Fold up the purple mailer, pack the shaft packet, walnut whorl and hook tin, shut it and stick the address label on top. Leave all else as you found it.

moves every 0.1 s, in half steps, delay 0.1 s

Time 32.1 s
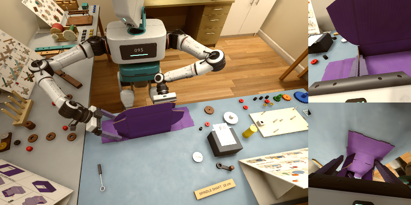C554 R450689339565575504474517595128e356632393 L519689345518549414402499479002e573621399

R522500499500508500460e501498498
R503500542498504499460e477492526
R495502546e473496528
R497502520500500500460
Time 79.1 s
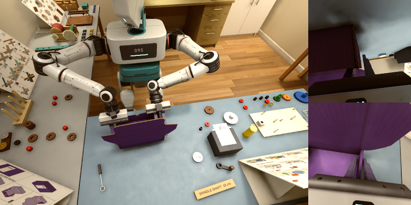C554 R454690321510587452402500479024e379611379 L510688329518556420598499522024e565619394

R491422534526502507500e506456513 L490436555552500511500
R483426546532504505536e503464514 L495438558556498516536
R460434553529522499500 L522448560542484523500e539462540
R437446557523542493500 L554464566522468525500
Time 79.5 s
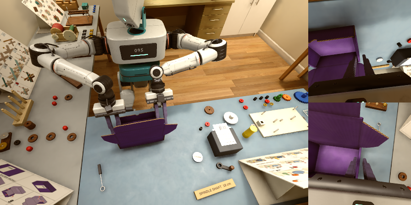C554 R450674329506595470401501483024e380603382 L509674341512583445597501524024e570607400

R416456557516556489500 L580478556505454526500
R404462554513564487500 L594490534495444527500
R399466553511568486500 L589496482491440527500
R405468552512568488500e433508564 L576498429488440528500
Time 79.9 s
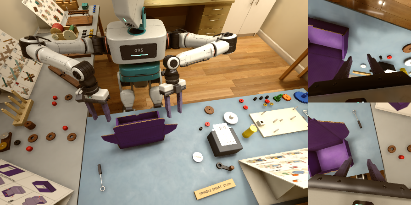C554 R432664342505598479404511527060e366601392 L527670350513587452580520557060e585607413

R421474541510556492500 L569502399488442528500
R445482529508540495500 L568502389488442528500
R469492516505522499500 L567500386485442528500
L565500385485444528500e479516473
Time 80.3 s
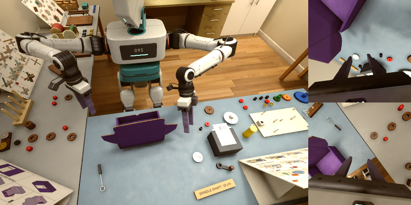C554 R417658350505598483421514560060e354604404 L542670328516586451541540582060e587612413

L567500384483444527500e468514464
L564498387483444527500e461518460
L551500409484456523500
L537500436488470516500
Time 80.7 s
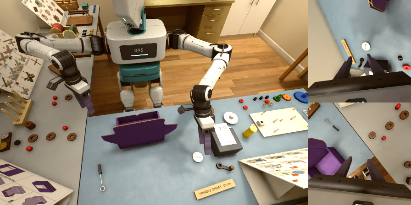C554 R416658350504599484422513561060e354604405 L557670303519584450494552585060e580616405

L519498465493484507500
hold
hold
hold
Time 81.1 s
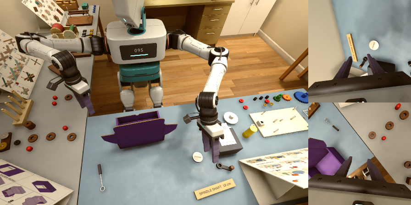C554 R416658350504599484422513561060e354604405 L560670297520583449483555582060e576618401

L500500500498500499500
L502500501 B500500499
B500500498
R503500499 L503500502 B501500497
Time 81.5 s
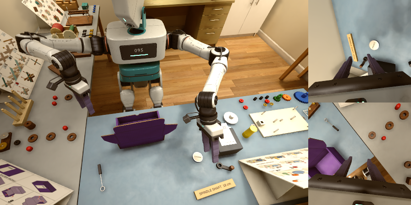C554 R416658350504599484422513561060e354604405 L560670297520583448483555581060e577618401

R505500499 L504500505 B501500496
R505500499500498500500 L507500507500498500500 B501500494
R507500500 L509500508 B501500493
R508500498498498499500 L511500509500498500500 B501500492
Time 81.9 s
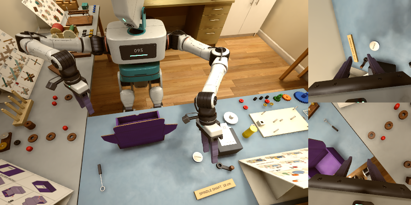C554 R415658351504599484422513562060e353603405 L559670297520583447484556582060e577618400

R511500497500496500500 L517500510500496500500 B501500491
R513500498 L519500514 B502500490
R514500497500496500500 L521500515500496500500 B502500488
R516500496 L526502516 B502500487
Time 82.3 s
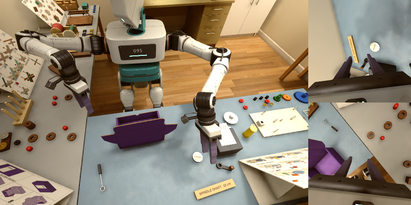C554 R415658351504599483423513562060e353603407 L558670296519583447484556582060e578618399

R518500497500496500500 L526500518500496500500 B502500486
R519500495500494500500 L530500520500494500500 B503500485
R522500495500494500500 L533500523502494501500 B503500484
R525500494500494500500 L535500524502494501500 B503500484
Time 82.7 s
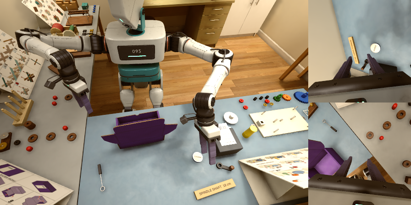C554 R414658351503599483423513563060e353601409 L556670295519583447485556582060e580618397

R525500494500494500500 L537500527500494500500 B503500483
R526500492500494500500 L540500527500494500500 B503500482
R527500493498492499500 L540500527500492500500 B503500480
R527500493498492499500e517488487 L541500530500492500500 B503500480
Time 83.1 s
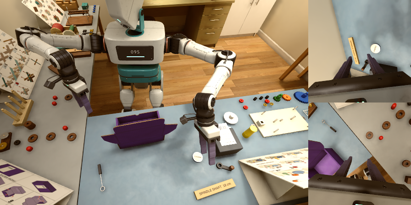C554 R413658352503599483424513563060e353600410 L556670295518583447485556582060e583618395

R529500492500492500500e520484486 L542502531501492498500 B503500479
R531500491500492500500 L547502531500492500500 B503500479
R534500490500492500500 L548500532502492501500 B504500478
R534500490500492500500 L552498534502492501500 B504500478
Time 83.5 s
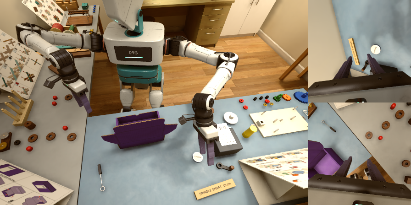C554 R413659352503599483424513563060e354597413 L555670295518583447486556582060e585619392

R534500490500492500500 L552500534500490500500 B504500477
R536500491500490500500 L552500534500490500500 B504500477
R537500490500490500500 L552500534501490498500e531502538 B504499476
R537500490498492499500 L554502538501490498500e529500537 B503499476
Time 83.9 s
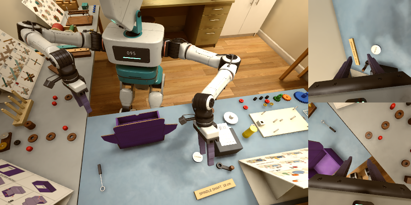C554 R413658352503599483424513563060e355596414 L554669294518583447486556582060e587620390

R537500490498490499500 L554500538500490500500 B503500476
R540500489500490500500 L557500537502490501500 B504500476
R541500487500490500500 L560500537502490501500 B504500476
R538500488500490500500 L557500537500490500500 B504500476
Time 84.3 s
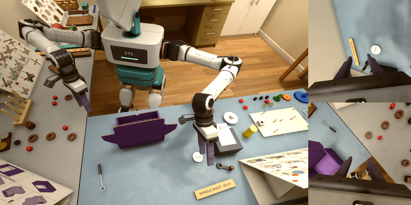C554 R413658352503599483424513564060e356594416 L554670294518583447486555582060e589622388

R538500491500490500500 L557500537500490500500 B504500476
R538500491500490500500e523492481 L557502537501490498500 B504500476
R537500490501490498500e522492483 L555502536501490498500 B504500476
R537500490498492499500 L555500536500490500500 B504500476
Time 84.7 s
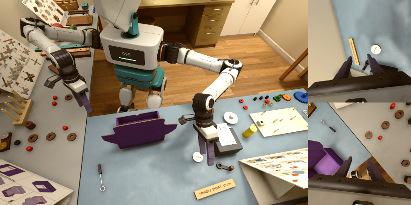C554 R413658352503599483424513563060e358593417 L554670294518583447486556582060e590625387

R538502488498492499500 L555500536500490500500 B504500477
R538500488500490500500 L555500536500490500500 B504500477
R537498490500490500500 L555500536500490500500 B504500477
R537500490500490500500 L554500535503492499500 B503500478
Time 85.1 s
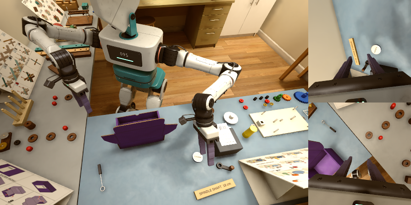C554 R413658352503599483424513564060e360593419 L555670294518582446485556581060e590629386

R535500489500490500500 L552500534503492499500 B503500479
R534500490500492500500 L552500534500490500500 B503500480
R532500489500492500500 L550500533500490500500 B503500480
R532500489500492500500 L548500532500492500500 B503500481
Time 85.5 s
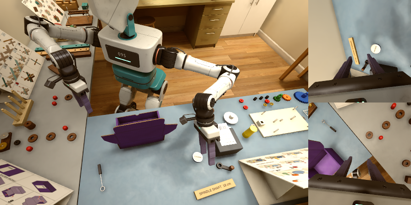C554 R414658352503599483424513563060e362593420 L556670295518583447485556582060e590633386

R531500491498492499500 L547500531500492500500 B503500482
R530500493498492499500e517496487 L545502530501492498500e511522532 B503500483
R529500492500492500500e519494488 L542502528501492498500 B503500483
R527500491500492500500 L540500527500492500500 B503500484
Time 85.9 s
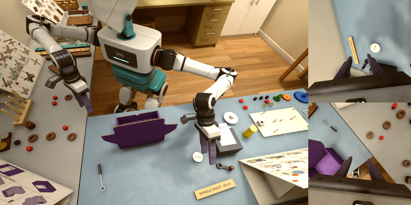C554 R414658352503598483423513563060e364592421 L557670295519583447485556582060e589637387

R526500492500494500500 L538500526500494500500 B502500486
R526500492500494500500 L536500525500494500500 B502500487
R523500493500494500500 L533500523500494500500 B502500487
R519500493500494500500 L531500519502494501500 B502500488
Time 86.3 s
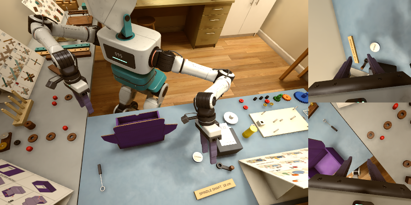C554 R415658351503599483423513562060e366592421 L558670296519583447485556581060e588641387

R519500493 L529500518502494501500 B502500490
R520500494498496499500 L528500519500494500500 B502500492
R518500494498496499500 L523502516e501512514 B501500493
R514500497500496500500 L520500513501496498500e501514510 B501500493
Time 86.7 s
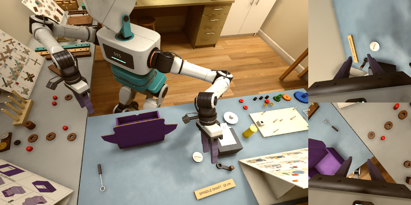C554 R416658351503598483422513562060e367592421 L559670297519583447483556581060e586643388

R511500497500496500500 L517500510 B501500494
R509500496 L514500508500498500500 B501500496
R508500495500498500500 L511500509500498500500 B500500498
R507500497 L512500507500498500500 B500500499
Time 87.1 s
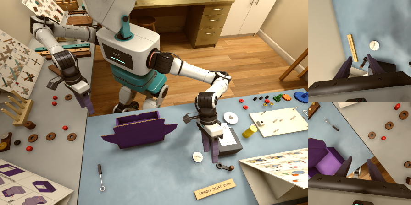C554 R416658350504598483422513561060e368593421 L560670297520583448483555582060e586645388

R505500499500498500500 L509500505500498500500
L505500503
R501500498
R501500498 L504500500500498500500
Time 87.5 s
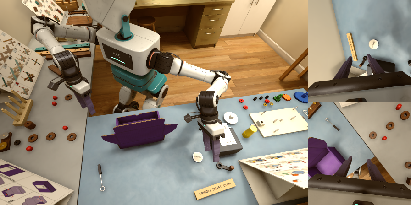C554 R417658350504598483421513560060e368593421 L561670298520583448483555581060e586646390

hold
L500500500
hold
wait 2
L503510476513498501500
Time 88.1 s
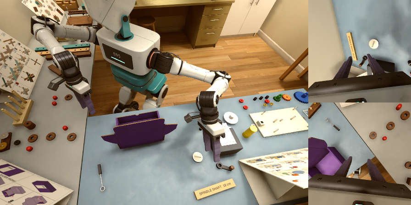C554 R417658350504598483421513560060e369593420 L562670298521583448482555581060e586646390

L506518452526496504500
L506522440532496505500
L508524441534496506500
L508524441535496505500
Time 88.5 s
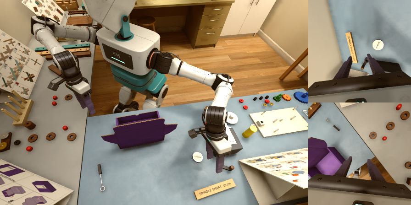C554 R417658350504598483421513560060e369593420 L563674288519592466478538590060e582639377

L509522440532498505500
L507520446527498505500
L505518454524496503500
L504516458522498502500
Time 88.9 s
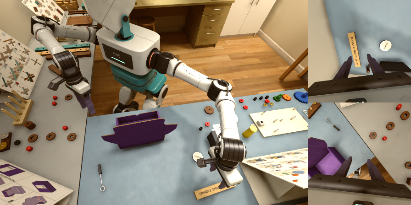C554 R417658350504598483421513560060e369593420 L564679276515598490475513596060e570629356

L506512464518498502500
L505510473513498501500
L503506483
hold
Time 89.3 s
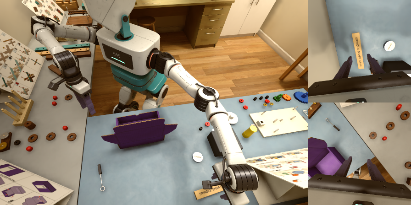C554 R417658350504598483421513560060e369593420 L565681269513599504473499596060e550624341

hold
hold
L504526500500500500500
L506552501
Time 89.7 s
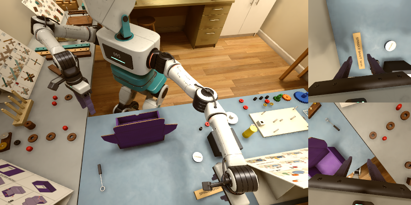C554 R417658350504598483421513560060e369593420 L565682268513599503473500596060e549624340

L506556501
L503544499500500500460
L500530500
L498520499499500502460
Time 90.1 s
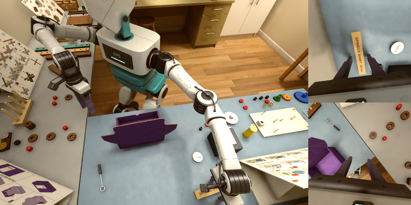C554 R417658350504598483421513560060e369593420 L566693268514599504473500596060e550628341

hold
L500502500500500500475
hold
L500498500
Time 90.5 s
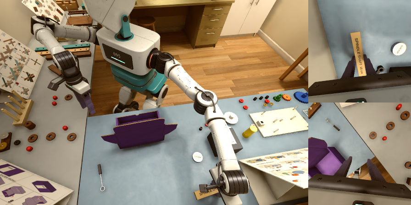C554 R417658350504598483421513560060e369593420 L566695269513599504473500596030e551629341

L500494500
L500484500
L500462504
L498446511
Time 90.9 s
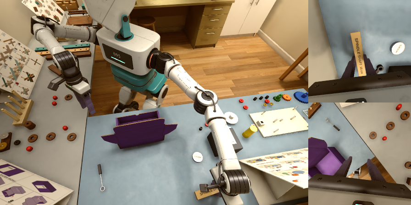C554 R417658350504598483421513560060e369593420 L566692269513599504473500596030e551629341

L498448518492500498500
L495458523485502498500
L495462527482502498500
L494464534478504498500
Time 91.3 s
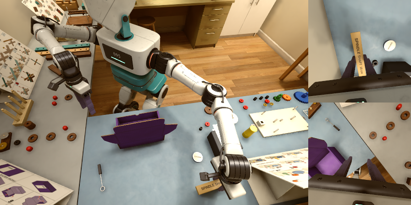C554 R417658350504598483421513560060e369593420 L566681273515599495474509596030e561627348

L490466543472504497500
L489466549470504496500
L486470557467506496500
L483478567464506494500e548560597
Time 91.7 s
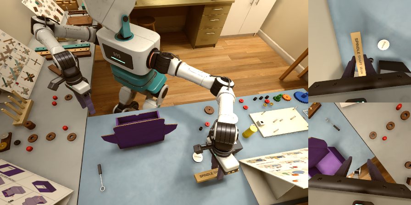C554 R417658350504598483421513560060e369593420 L564673283518594472478531592030e576632365

L483484569465506495500e538560598
L484490556472506497500e524546583
L491494537482504498500
L495498516
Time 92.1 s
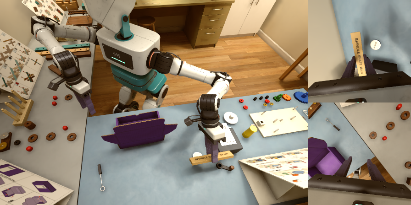C554 R417658350504598483421513560060e369593420 L560670296520583448483555582030e585644386

L498500503500500500500
hold
hold
hold
R497500501 L497500498 B500500501
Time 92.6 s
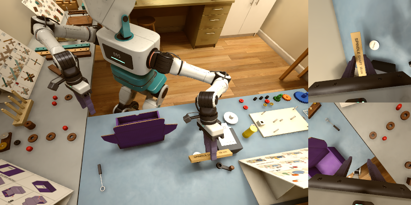C554 R417658350504598483421513560060e369593420 L560669297520583447483556581030e585646389

B500500502
R497500501 L498500496 B499500504
R496500500500502500500 L494500494500502500500 B499500505
R495500501 L491500495 B499500506
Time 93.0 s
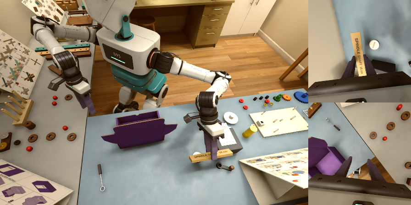C554 R418658350504598483421513560060e368593420 L561669297520583448482556581030e586645389

R493500500500502500500 L486500492500502500500 B499500507
R490500501500502500500 L486500489500502500500 B498500509
R487500502500504500500 L484500488500504500500 B498500510
R486500503 L481500486 B498500511
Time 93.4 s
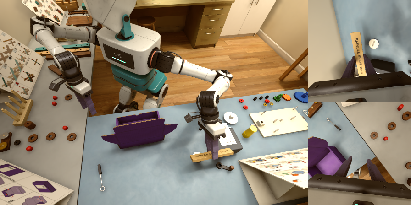C554 R419658349504598483421513559060e369593419 L562670298521583448482556581030e587644390

R484500504500504500500 L475500483500504500500 B498500512
R482500503500504500500 L474500482500504500500 B498500513
R481500505500504500500 L472500481498506499500 B498500514
R480500506500506500500 L470500480498506499500 B498500515
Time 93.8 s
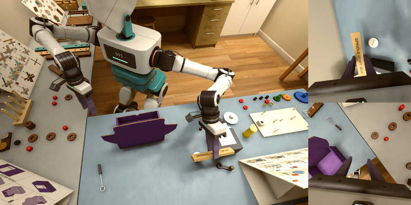C554 R419658349504598483420514559060e368593418 L563670299521583448481556581030e589641391

R478500505500506500500 L467500477500506500500 B497500516
R476500504500506500500 L465500476499506502500 B497500517
R475500506500506500500 L464500475499506502500 B497500518
R473500507500506500500 L461500472500508500500 B497500519
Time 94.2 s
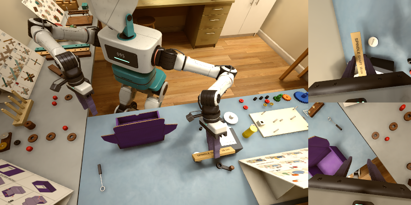C554 R420658349504598483420514558060e367593416 L564670300521582448481556580030e591638392

R471500506502508501500 L459500470500508500500 B497500520
R470500507502508501500 L457498471500508500500 B497500521
R470500507500508500500 L456498468500508500500 B496500521
R467500508500508500500 L453498466500508500500 B496500521
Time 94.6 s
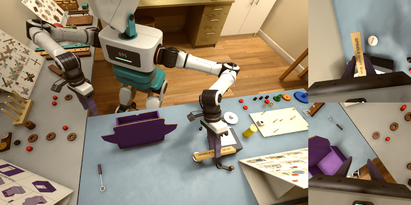C554 R421658348504599483420513558060e366594414 L565670300522583448481556581030e593635393

R465498507500508500500e481496519 L451500465500508500500 B496500522
R465500507500508500500e480494521 L449500464499508502500 B497500523
R466500510500508500500 L449500464499510502500 B497500523
R464500509500510500500 L449500464500510500500 B496500523
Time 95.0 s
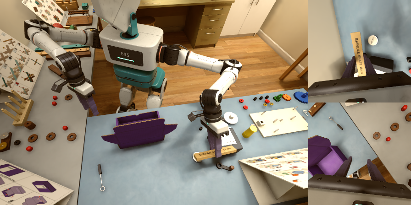C554 R421658348505598483419514557060e365593413 L566669300522583448480556581030e594631394

R463500508500510500500 L447500463498510499500 B496500524
R462500509500510500500 L447500463498510499500e477480460 B496499524
R462500509502510501500 L446500462500510500500e477478460 B496499524
R462500509502508501500 L444496461499510502500e473482456 B496500524
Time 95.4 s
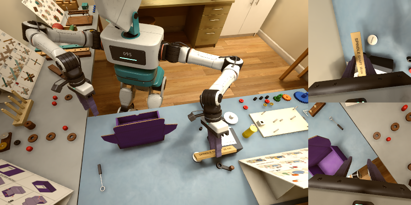C554 R421658348505598483419514558060e363594411 L566670301522583448480556581030e595627396

R464500509500508500500 L447500460499510502500e474484458 B496500525
R464500509500510500500 L449500461500510500500 B496500525
R462500509500510500500 L446498462498510499500 B496500524
R462500509500510500500 L442500460500510500500 B496500523
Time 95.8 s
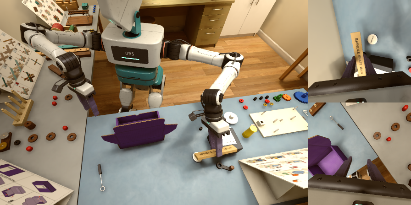C554 R422658348505598483419514557060e362595409 L567669301522583448480556581030e594623397

R460500511500510500500 L445500459500510500500 B496500523
R462500509499510502500 L446500462500510500500 B496500524
R464500509501510503500 L447500463497510501500 B496500523
R464500509502508501500e480500521 L447498463497510501500 B496500523
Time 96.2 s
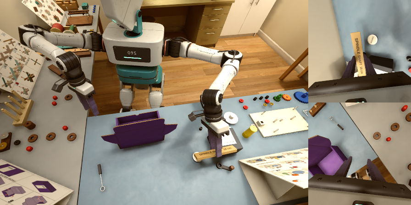C554 R422658348504598483419514557060e361596407 L567670301522583448480556581030e592620398

R462500509500508500500e478500524 L446498462500508500500 B496500522
R463500510500510500500 L447500463500508500500 B497500521
R464500509500510500500 L449500464500510500500 B497500521
R467500508500508500500 L451500465500510500500e469488470 B497500520
